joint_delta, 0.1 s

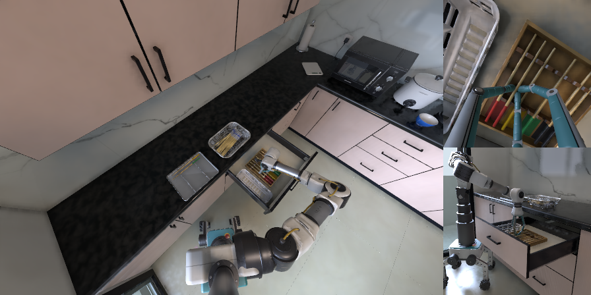R joints 71 67 -94 108 71 -69 97, 511 -389 28, 0 -1 -100, 61 -79 0, 4, tips 0 -11 199, 5 5 198, -5 5 198. Torso joints 282. Base. Camera 124 -18 1161, 49 -5 -87, -12 -99 -1

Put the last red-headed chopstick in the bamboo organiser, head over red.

R500500500500500500500501t500499500i501500500m499500500 B500500500
